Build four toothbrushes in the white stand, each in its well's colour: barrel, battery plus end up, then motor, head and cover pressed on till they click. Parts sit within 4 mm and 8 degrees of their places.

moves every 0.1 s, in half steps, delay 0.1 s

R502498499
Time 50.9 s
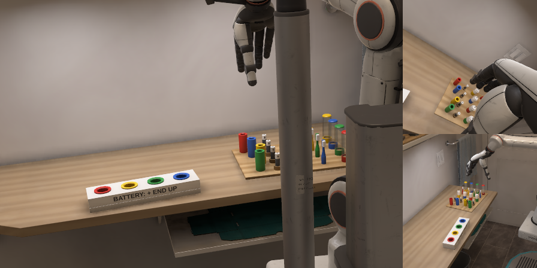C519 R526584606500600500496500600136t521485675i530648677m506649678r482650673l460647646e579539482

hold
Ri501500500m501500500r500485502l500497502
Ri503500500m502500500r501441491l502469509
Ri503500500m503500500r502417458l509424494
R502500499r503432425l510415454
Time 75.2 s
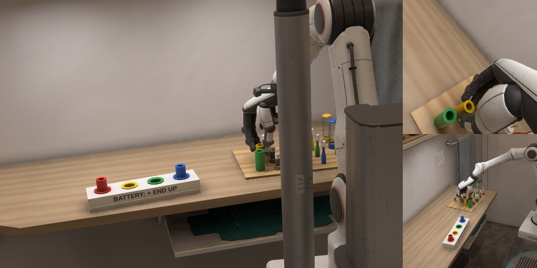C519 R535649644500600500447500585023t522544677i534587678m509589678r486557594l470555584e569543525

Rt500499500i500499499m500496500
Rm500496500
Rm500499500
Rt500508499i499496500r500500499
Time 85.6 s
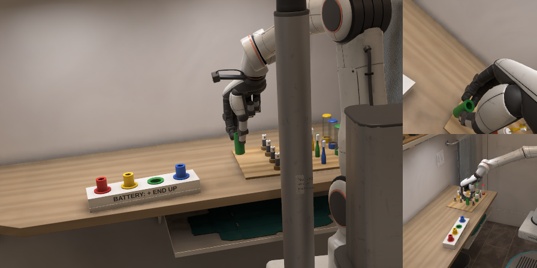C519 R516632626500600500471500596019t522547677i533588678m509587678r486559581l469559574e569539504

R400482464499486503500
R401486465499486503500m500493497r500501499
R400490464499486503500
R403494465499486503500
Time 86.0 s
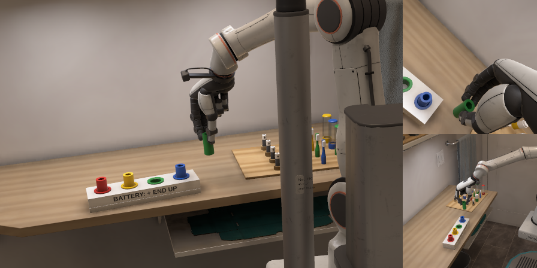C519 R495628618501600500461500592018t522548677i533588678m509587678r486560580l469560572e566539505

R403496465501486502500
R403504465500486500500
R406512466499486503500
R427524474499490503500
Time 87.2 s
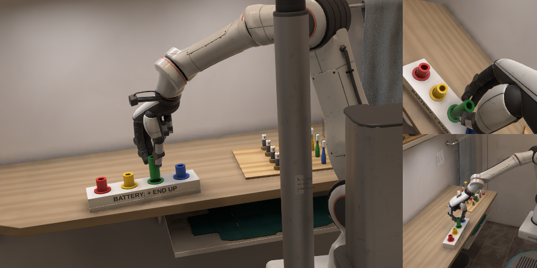C519 R460638606500600500447500585019t521547677i534588677m509587678r486561580l469560572e554542513

R502506499
R501512497
R501514497
R502514499
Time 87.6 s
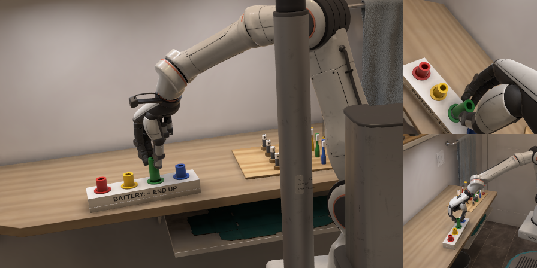C519 R460639606500600500447500585019t521547677i534588677m509587678r486561580l469560572e553542513

R502520499
R502526499
R504526498
R504520498
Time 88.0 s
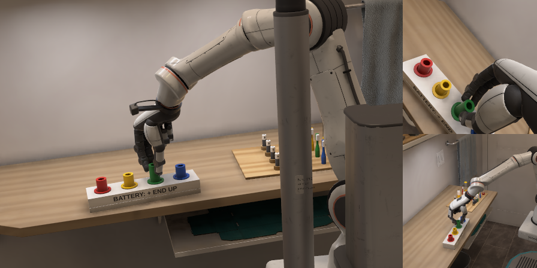C519 R460644606500600500447500585019t521547677i534588677m509587678r486561580l469560572e552543514

R502510499
hold
hold
Rt501507498i499498500m500496499
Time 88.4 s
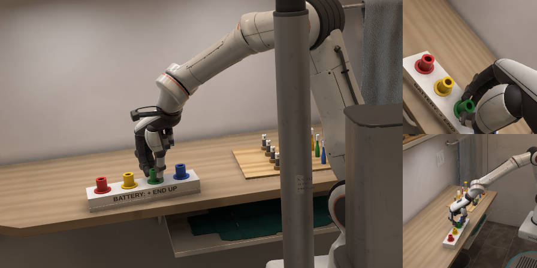C519 R460647606500600500447500585019t521547677i534588677m509587678r486561580l469560572e551543515

R502496499t500502500i500499500m500499500
Rt500499500i500501500m500501500
Rt500499500
Rt500498500i500502500m500502500
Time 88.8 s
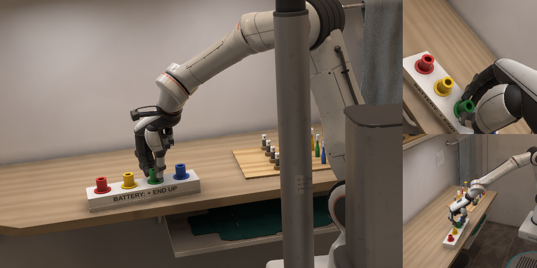C519 R460647606500600500447500585021t521546677i534588678m509588678r486561580l469560572e551543515

R502494499t500498500i500503500m500503500
R502478499t500494500i500505500m500505500r500499502l500499502
R504460498t500502500i500498501m500498500r500496514l501496512
R514448502
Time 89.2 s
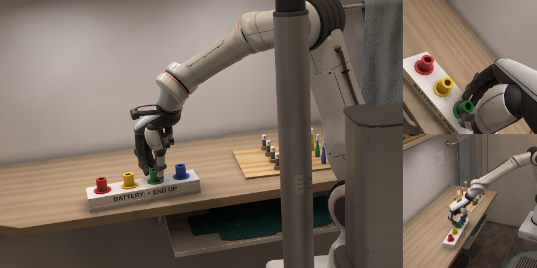C519 R460645606500600500447500585028t521542677i534592677m509591678r486560580l469559573e552543515

R529448507500504500500
R554452513500508500500i500497499
R579460519500510500500
R595472526500514500500i500499500
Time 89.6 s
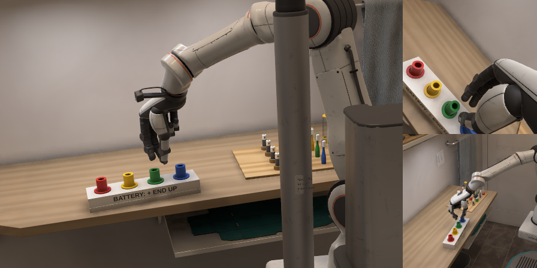C519 R468634608500600500450500587020t521546677i534587678m509588678r486557593l470556584e559540509

R603482529500514500500
R603488529499514498500
R603492529499516498500
R603496529499516498500
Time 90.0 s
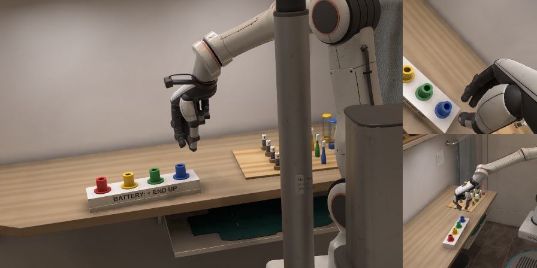C519 R490630615499600500460500591020t521546677i534587678m509588678r486557593l470556584e567539504

R605498530501514497500
R605498530501514497500
R604502528499516498500
R603504529499516498500
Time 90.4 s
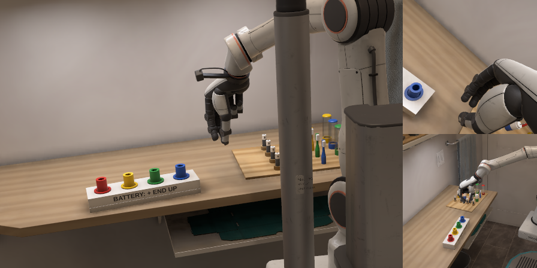C519 R510630621499600500469500595020t521546677i534587678m509588678r486557593l470556584e570539501

R603508529501514497500
R603514529501514497500
R597522527501514497500
R585534523501512497500
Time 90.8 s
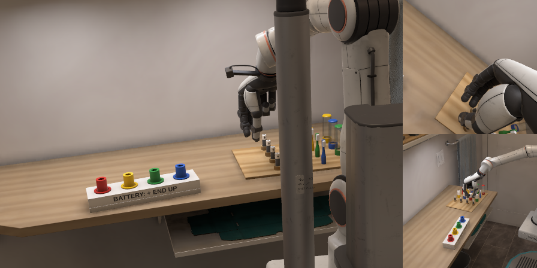C519 R532632627499600500479500598020t521546677i534587678m509588678r486557593l470556584e571538500

R565542517501510497500
R539542509
R517534503
R504522500
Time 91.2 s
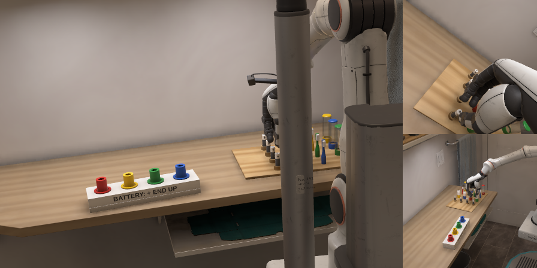C519 R546640631499600500486500599020t521546677i534587678m509588678r486557593l470556584e571539503

R500506500500502500500
hold
hold
R499512498
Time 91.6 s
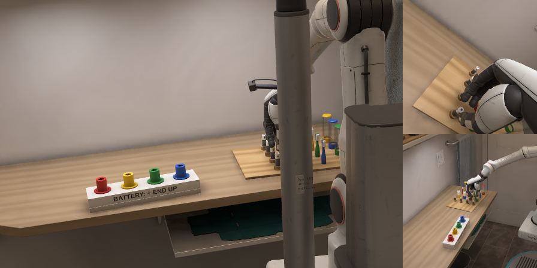C519 R546643631499600500487500599020t521546677i534587678m509588678r486557593l470556584e571539505

R498526496t500505500i500496500m500496500
R498532496t500505499i499498500m500498499
R501524497t500508498i499496499m499496499r500501497l501500498
R502514499t500501500i500498500m500498500r500500501l501500500
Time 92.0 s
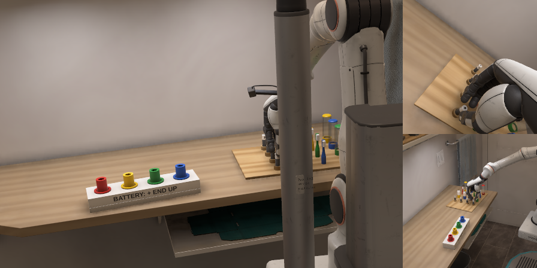C519 R546647631499600500487500599014t521549677i534585678m509585678r486557593l470556584e571539507

Rr500500501
Rt500498500
Rt500502500i500497500m500497500l500500501
Rt500505500i500494500m500495500
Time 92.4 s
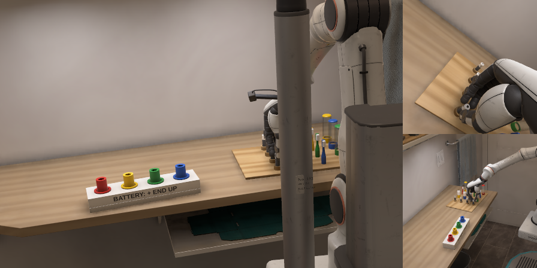C519 R546649631499600500487500599011t521551677i534583678m509583678r486557594l470556584e571539507

Ri500494500m500494500
Rt500500499i500499500m500494500
Rt500504499i499497499m500499499l500500499
Rt501509497i499496498m499498498r500501496l500500497
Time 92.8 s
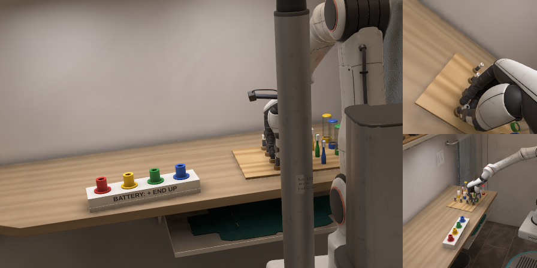C519 R546649631499600500487500599005t521551677i534579679m509577679r486557594l470556585e571539507

Rt501508498i499497499m500500499r500500496l501500496
Rm500498499r500500496l501501496
Rt501505499r500500496l501501496
Ri499496499r500500496
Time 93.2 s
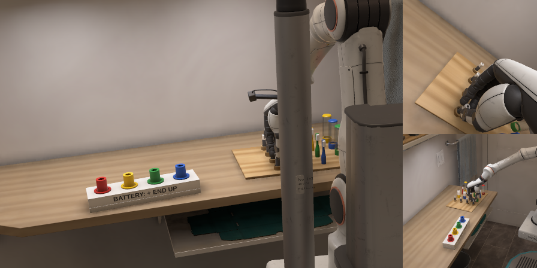C519 R546649631499600500487500599004t521554676i534579679m509579678r486557590l470556581e571539507

Rr500501496l500501497
R501496497t500506498i499496498r500501497l500501497
R501480497r500501497
R499462498r499501498l500501498
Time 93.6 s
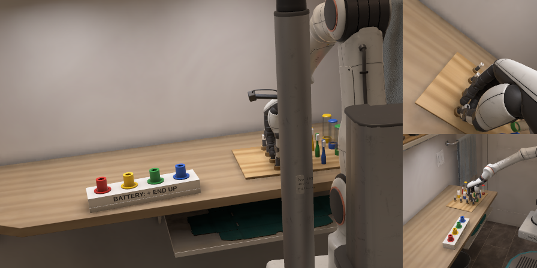C519 R546649631499600500487500599004t521554677i534579679m509579678r486558585l470557577e571539507

R485448496502498499500t501506498m500497498r499502498
R467444491500496500500r500502498l500501499
R442446482500492500500r500502498l500500499
R419454475500490500500t501507498i499495499r500501498l500500498
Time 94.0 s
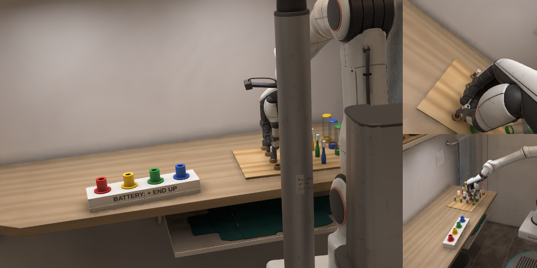C519 R542639630500600500486499599003t521554676i534579678m509578678r486560582l469559575e571539503

R405464470500488500500
R404468471498486501500r500501498l501501499
R402472472498486501500
R402476472498488501500
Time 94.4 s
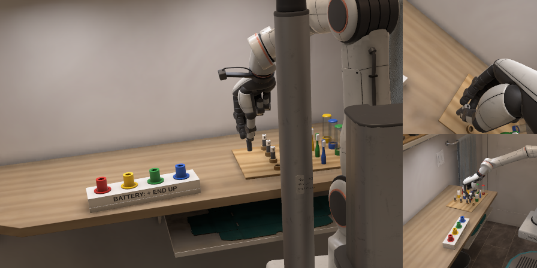C519 R523630624500600501477499597003t521554676i534579679m509579677r486561580l469559573e571538500

R399480471499488503500
R398482469499486503500
R398484469499486503500
R401484470499488503500
